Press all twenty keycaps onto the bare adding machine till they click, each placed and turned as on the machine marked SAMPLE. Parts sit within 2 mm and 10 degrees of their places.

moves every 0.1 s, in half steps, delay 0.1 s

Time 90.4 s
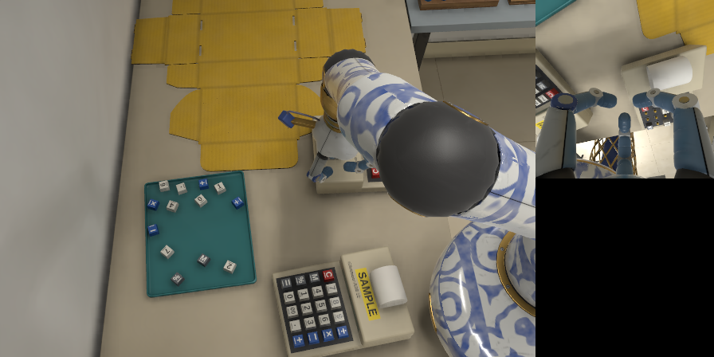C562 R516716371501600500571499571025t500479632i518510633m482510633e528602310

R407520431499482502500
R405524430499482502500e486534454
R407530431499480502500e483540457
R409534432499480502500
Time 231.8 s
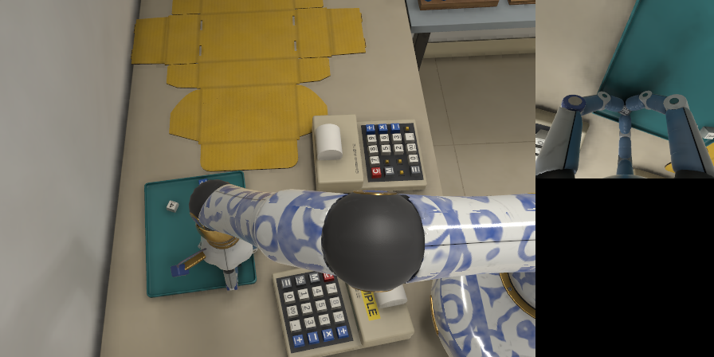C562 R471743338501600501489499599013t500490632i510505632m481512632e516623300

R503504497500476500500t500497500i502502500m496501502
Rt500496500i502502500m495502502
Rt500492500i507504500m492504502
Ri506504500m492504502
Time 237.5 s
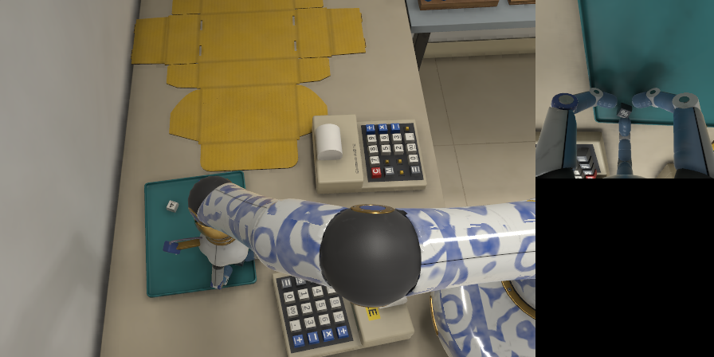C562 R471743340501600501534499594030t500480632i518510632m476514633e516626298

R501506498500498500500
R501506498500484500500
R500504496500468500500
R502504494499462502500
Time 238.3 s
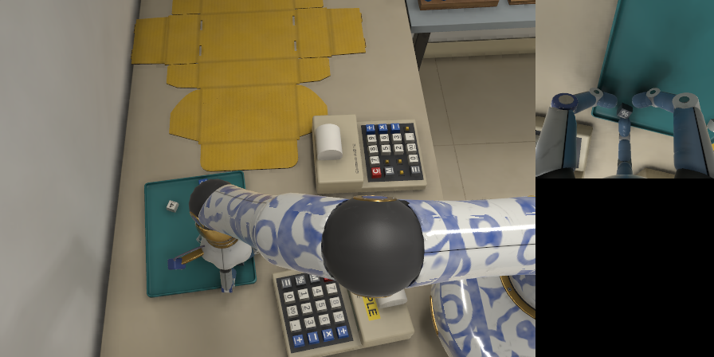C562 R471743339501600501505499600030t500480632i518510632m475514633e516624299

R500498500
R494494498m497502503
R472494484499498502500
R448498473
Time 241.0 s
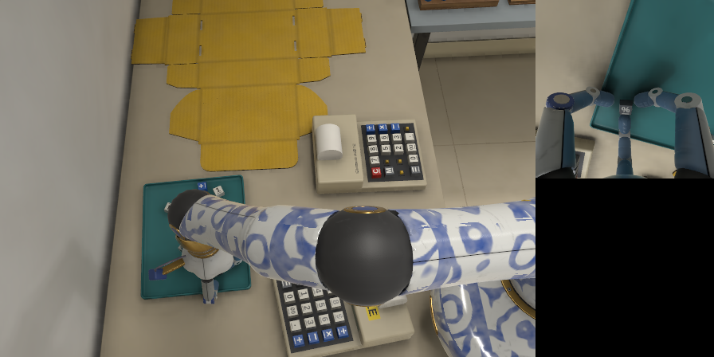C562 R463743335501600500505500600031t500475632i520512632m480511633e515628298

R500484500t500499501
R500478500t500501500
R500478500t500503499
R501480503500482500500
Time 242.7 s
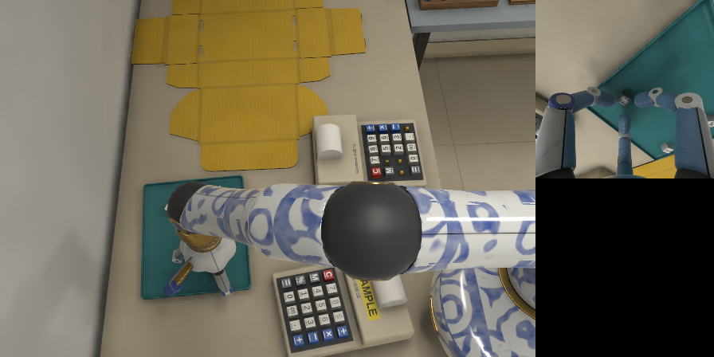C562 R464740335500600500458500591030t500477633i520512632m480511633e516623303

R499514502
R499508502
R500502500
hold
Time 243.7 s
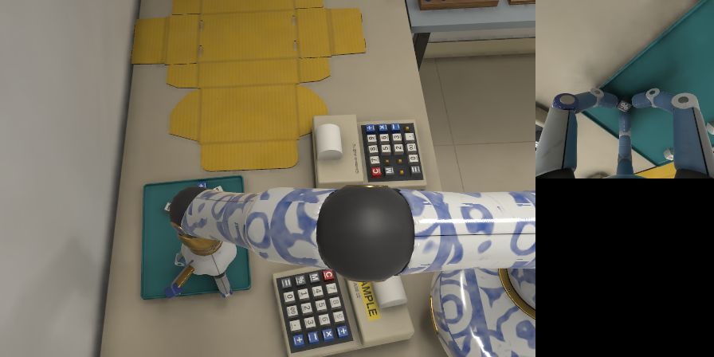C562 R464743335500600500459500591022t500481633i517509632m484510633e515625303

Ri496498500m504497500
Rt500504500i496497500m505497500
Rt500500499i498499499m502499498
Rt500502498i495498497m505498496
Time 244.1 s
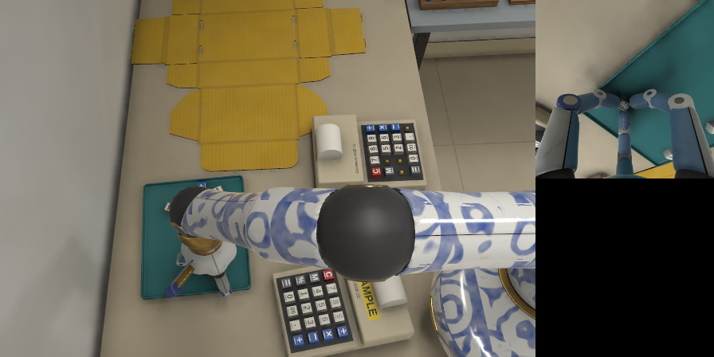C562 R464743335500600500459500591016t500484633i514508634m486508634e515625303

Rt500503497i494497495m506497495
hold
hold
R500500500
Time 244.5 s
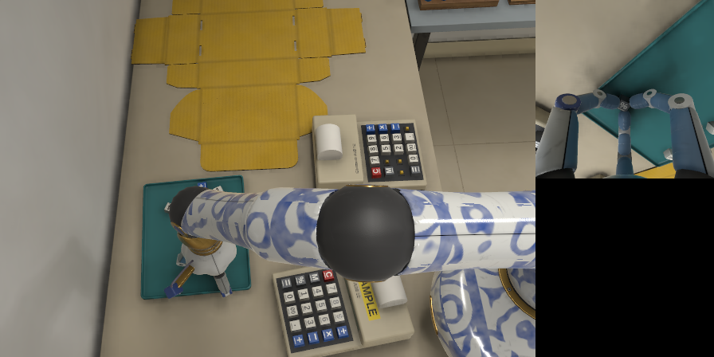C562 R464743335500600500459500591017t500484632i514508633m486508633e515625303

hold
Rt500503498
R500490500
R500478500
R509460504500502500500
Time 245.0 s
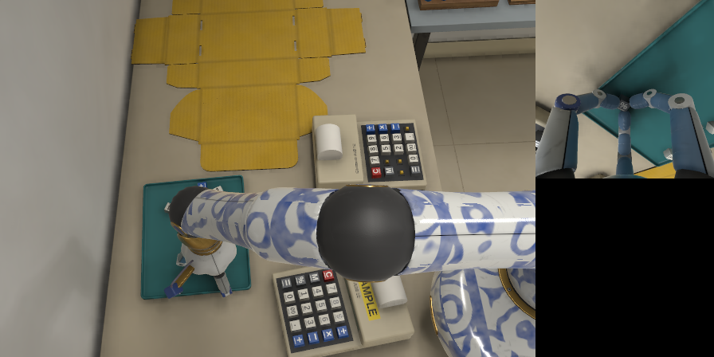C562 R464742335500600500459500591017t500483632i514508633m486508633e515625303

R522442511500504500500
R548434526500508500500e532440495
R577438539500510500500
R597446549501512498500
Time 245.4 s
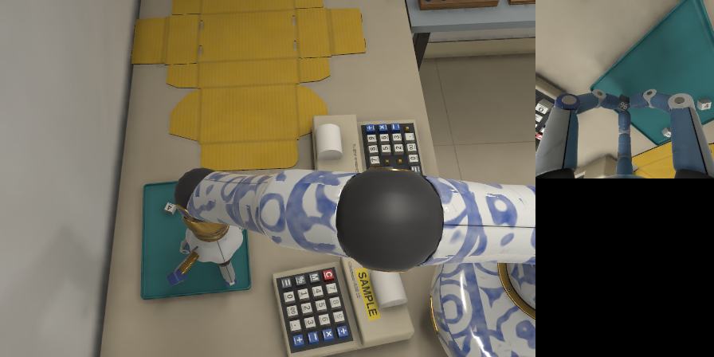C562 R469731338500600500462500592017t500483632i514508633m486508633e520615302

R605460555499512497500
R611472557499512497500
R611480557501512498500
R611486557501514498500
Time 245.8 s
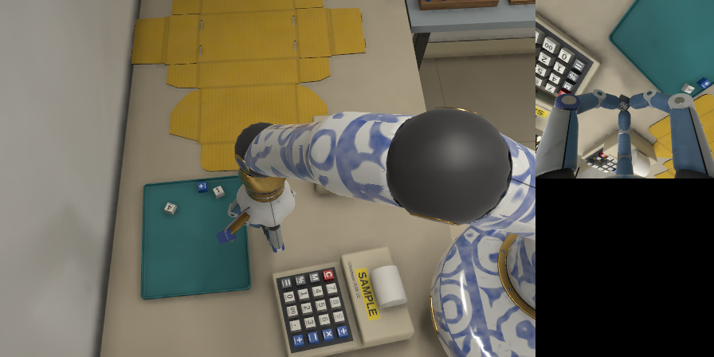C562 R491722349499600500470500595017t500483632i514508633m486508633e530600308

R610492559501514498500
R612498560500512496500
R613502558500512496500
R613510558501512498500e521488556
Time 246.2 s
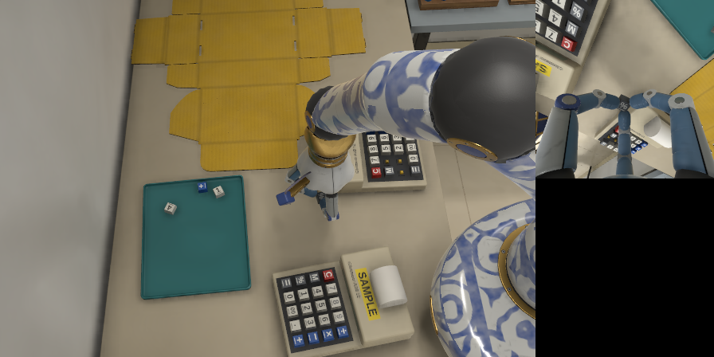C562 R515719362499600500479500598017t500483632i515508633m486508633e539591318

R610516559501512498500
R605524555501514498500
R598532552501514498500
R583538541501512498500
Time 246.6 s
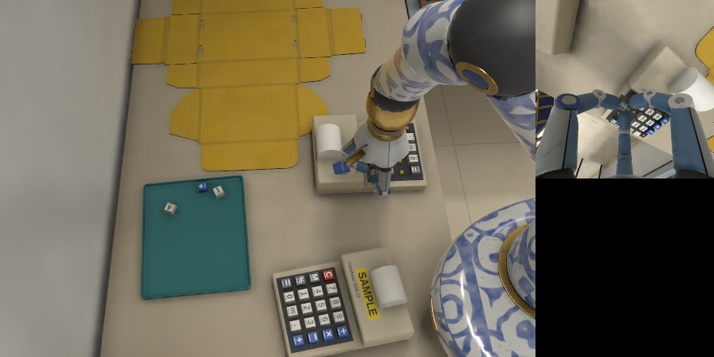C562 R539723374500600499489500599017t500484632i515508633m486507633e544589333

R557542529501508498500
R533536515501506498500
R515526506501504498500
R504514501
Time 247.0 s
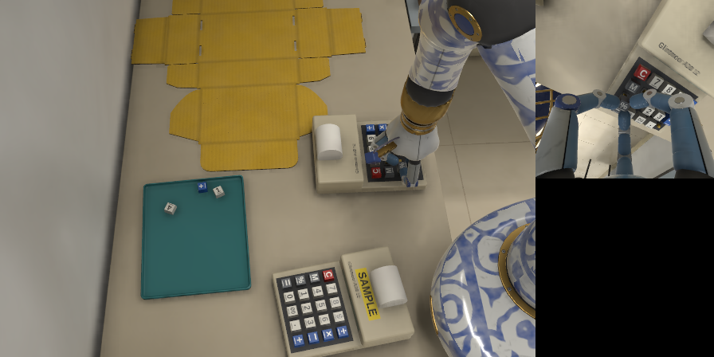C562 R552731380500600499495501600017t500484632i515508633m486507633e546593348

hold
R500500500
hold
hold
R499500502500502500500t500502499i493498496
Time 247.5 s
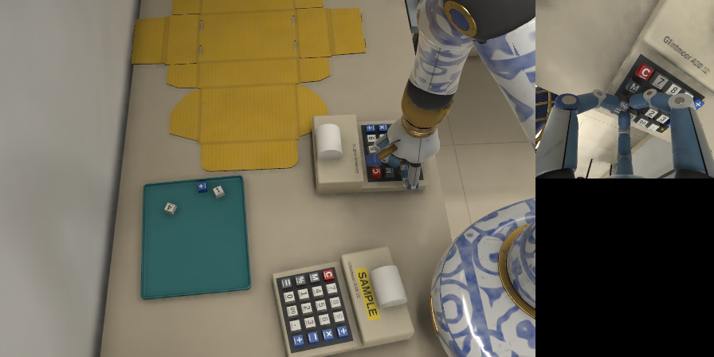C562 R552733381501600500496500600017t500484632i515508633m486507633e546595350

R500502504
R500508504500502500500
R499512502
R500510500
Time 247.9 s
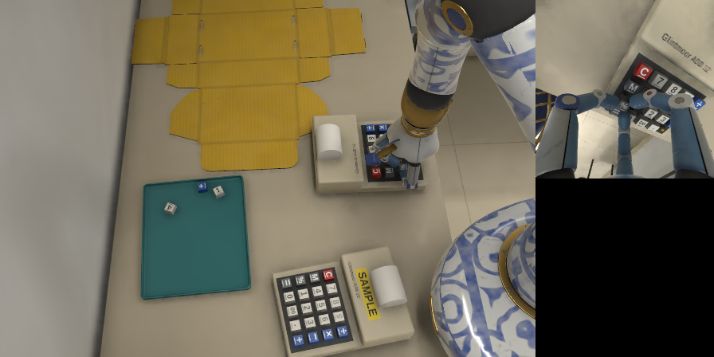C562 R552734381501600500498500600017t500483632i514508633m486507633e546595351

R500506500
hold
hold
R498500499
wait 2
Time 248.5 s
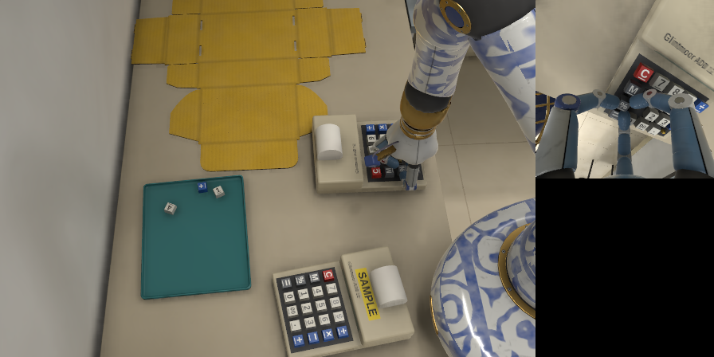C562 R552736381501600500498500600017t500483632i514508633m486507633e546596353

hold
Rt500501500i496499498m503499498
Rt500501500i499500500m501500500
Rt500499500i501500500m499500500
Rt500498500i502501500m498501500
Rt500497500
Ri502501500
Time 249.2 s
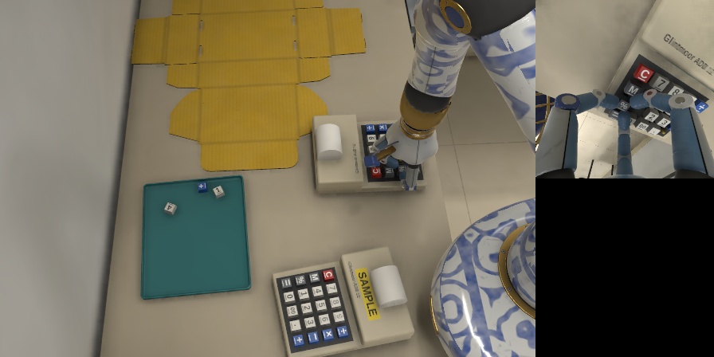C562 R552735381501600500498500600018t500482632i515508633m485507633e546596353

Rt500499500m499501500
Ri502501500m499501500
R499498502i501501500
R500492500
R498490499m499501500
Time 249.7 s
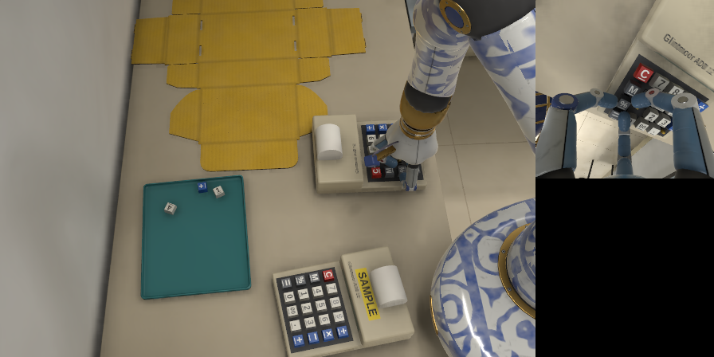C562 R552735381501600500498500600022t500480632i517509632m484509633e545596353

hold
hold
hold
R503500499t500505500i496498500m505498500
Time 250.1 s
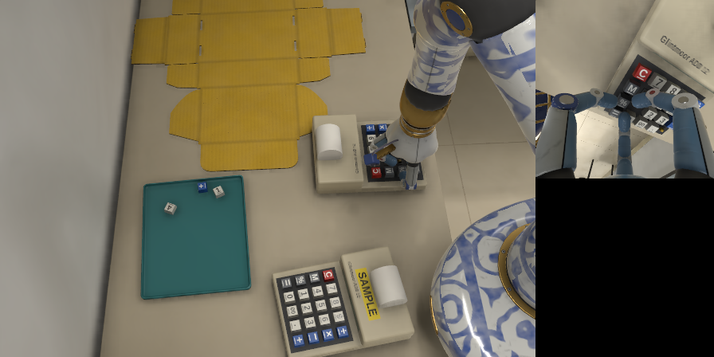C562 R552734381501600500498500600023t500480632i517510632m483509633e545595351

R503498497
R501500496t500505500i496498500
R501502498t500504500i496498500m505497500
R500506500t500504500i496498500m504497500
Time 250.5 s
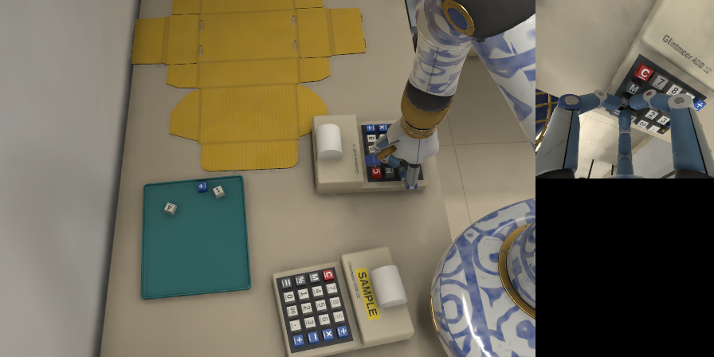C562 R552734381501600500498500600014t500486632i513508632m487508633e546595351

R500508500t500504500i496498500m504498500
R500510500t500501500i498499499m502499499
Rt500503498i496497497m505497497
R500500500t500503498i495497497m506497497
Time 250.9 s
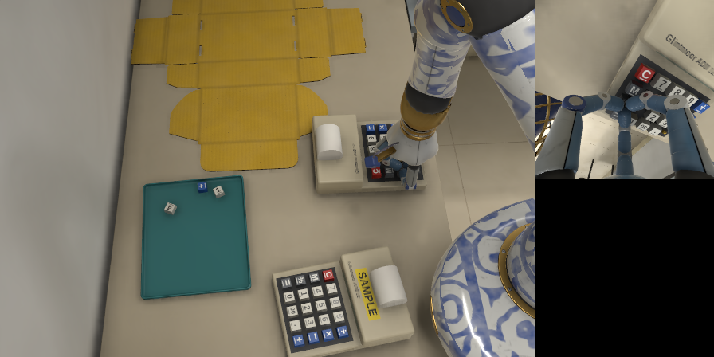C562 R552736381501600500498500600005t500490632i510506632m491505632e546596353

Rm505497497
Rt500502499i496498498
hold
Rt500502499
hold
Rt500497502i502502502m497503502
R500490500t500492502i507505502m492505502
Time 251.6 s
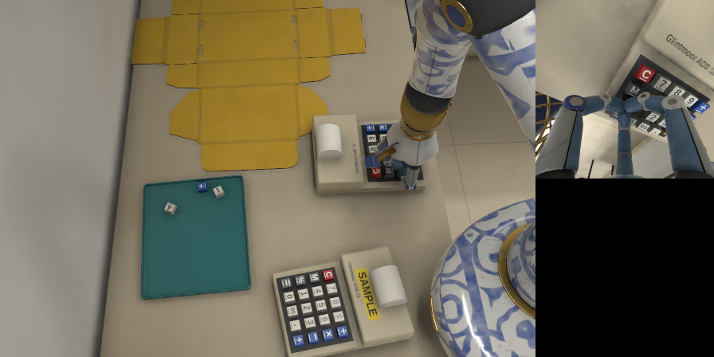C562 R552736381501600500498500600000t500491631i507504631m493503631e546596353

R498478499t500488502i510506502m489507502
R492458499t500491500
R479440498i505503500m495503500
R451434498500498500500
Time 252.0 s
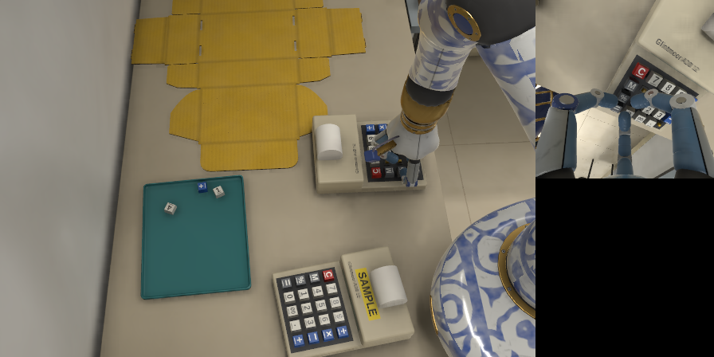C562 R551729381501600500498500600023t500480633i516509633m483510633e546593348

R419436498500496500500
R393450498500494500500
R382470498500494500500
R378488499500494500500
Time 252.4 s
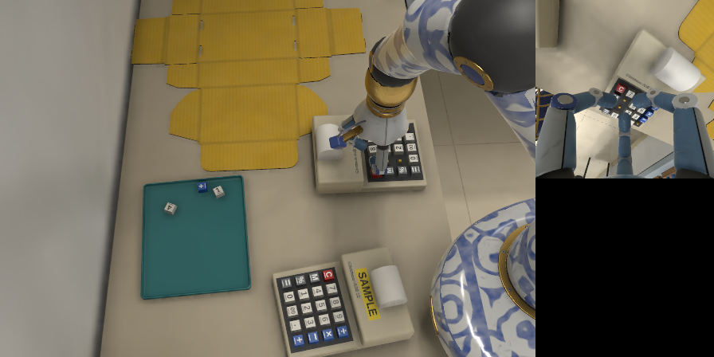C562 R533717380500600500494500600025t500479633i518510633m482510633e543589332

R379500497500496500500e446542472
R379510497500496500500e444550480
R374516497499494502500e445556487
R376522498499494502500
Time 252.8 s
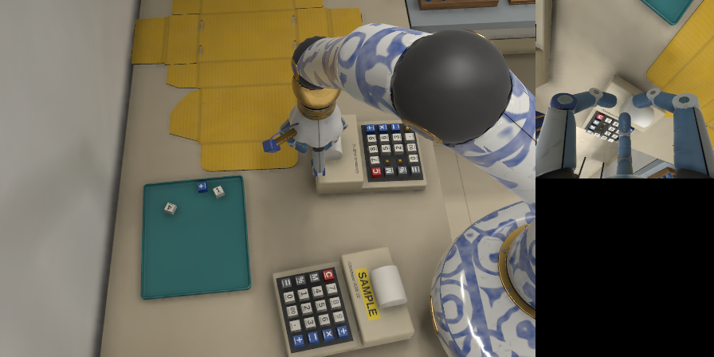C562 R506717380502600500491500600025t500479633i518510633m482510633e532598325

R379526497501494503500
R380532498501494503500
R382536498500494504500
R387542498
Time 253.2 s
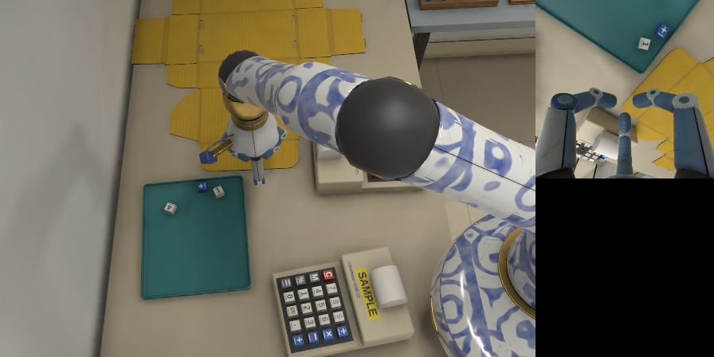C562 R480723380502600500487500599025t500479633i518510633m482510633e521613324

R392546500501496503500
R412546499501494503500
R432544499
R457534500499498504500
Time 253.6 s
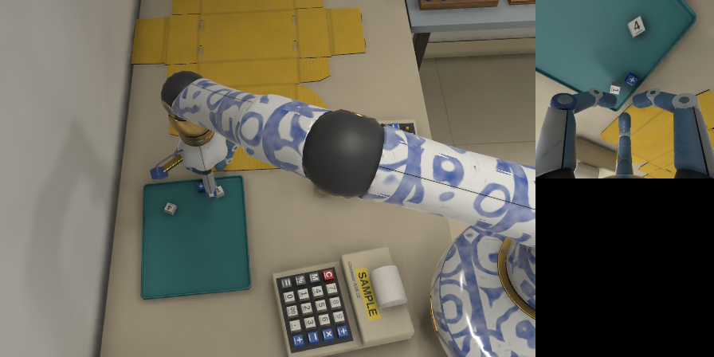C562 R459733379503600501483500599025t500479633i518510633m482510633e513632329

R478526502499498504500
R492516503
hold
R500500500
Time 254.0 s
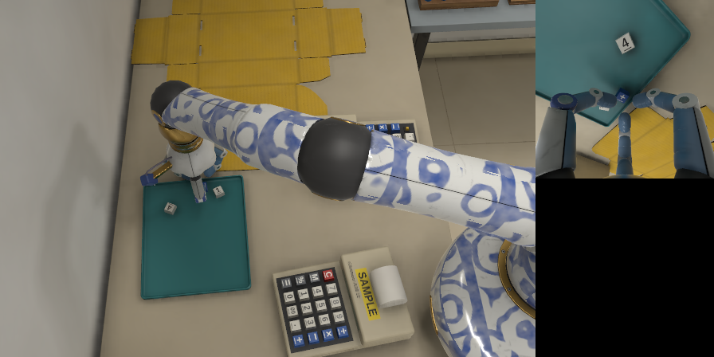C562 R455738379501600500482500598025t500479633i518510633m482510633e511640332

hold
hold
R501504498
R502512494500502500500
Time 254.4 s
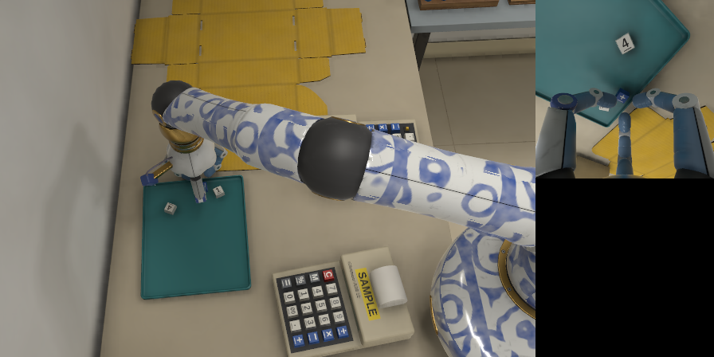C562 R455738379501600500482500598025t500479633i518510633m482510633e511640332

R502516494
R501516498
R500516500
R502514501
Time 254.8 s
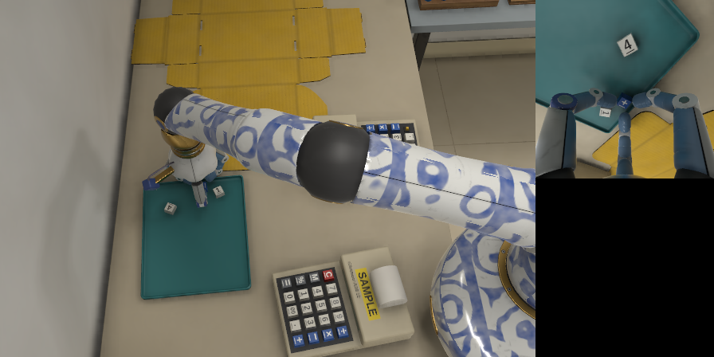C562 R455741378501600500483500599025t500479633i518510633m482510633e511641332

R502508501
R500502500
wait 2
Rt500502500i499499500m501499500
Rt500506500i496497500m504498500
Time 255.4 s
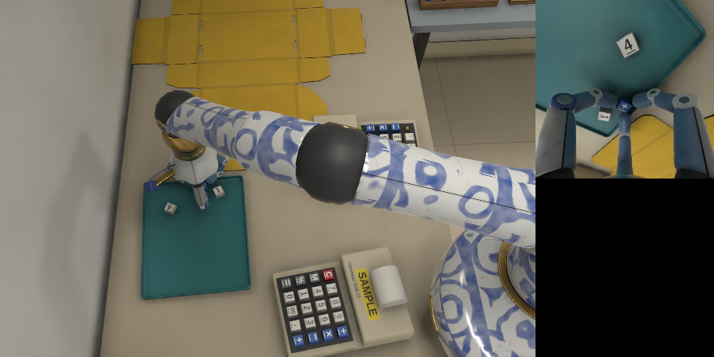C562 R455743378501600500483500599025t500479633i518510633m482510633e511642332

hold
Rt500504500i496498500m504498500
Rt500504500i495498500m504497500
Rt500500499i497499498m502499498
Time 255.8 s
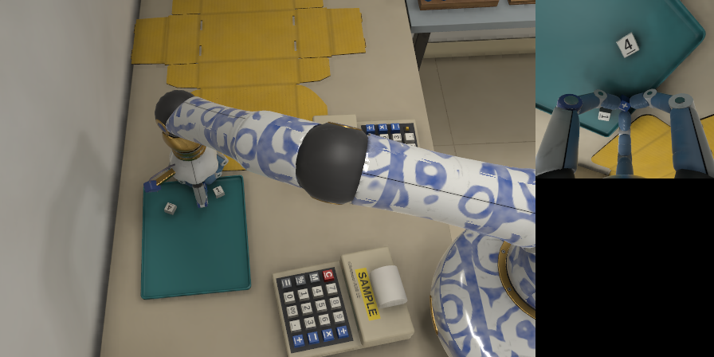C562 R455743378501600500483500599017t500485633i515508633m485508633e511642332

Rt500502498i495497496m505497496
Rt500503497i494497495m506497495
hold
hold
Rt500503498
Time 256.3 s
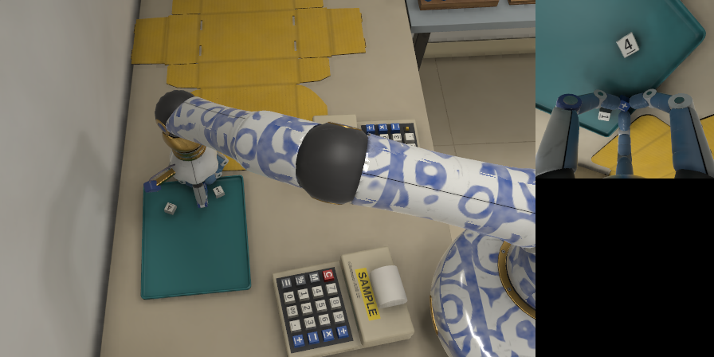C562 R455743378501600500483500599017t500484632i514508633m485508633e511642332

R500490500
R500478500
R508458501
R520440504e509450484
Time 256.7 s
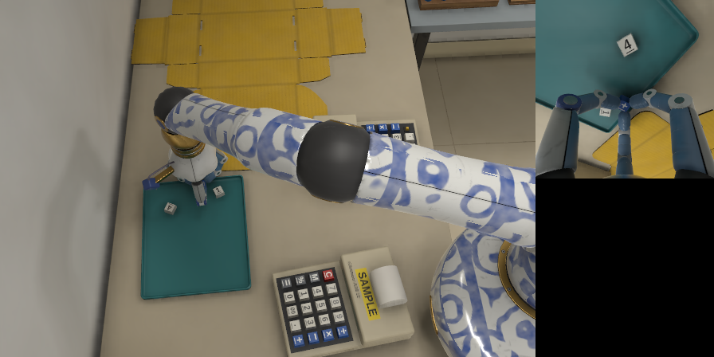C562 R455739378501600500483500599017t500484632i514508633m485508633e511641332

R545428511500502500500e516430481
R574426521500504500500e526412482
R596434525498504499500e535410488
R609444528499504497500
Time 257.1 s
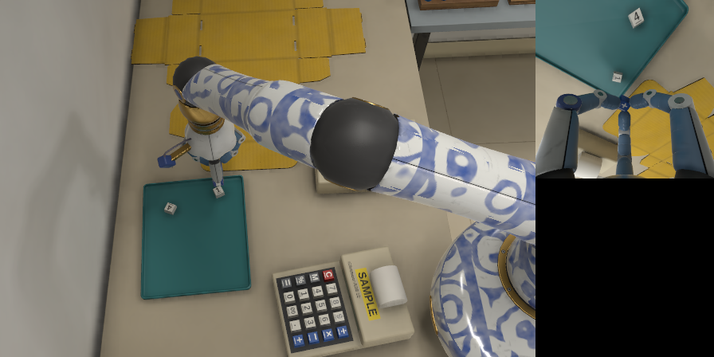C562 R467724381500600500485499599017t500484632i514508633m485508633e515625328

R615458531499504497500
R617468531501504498500
R620476535501504498500
R620482535499504497500
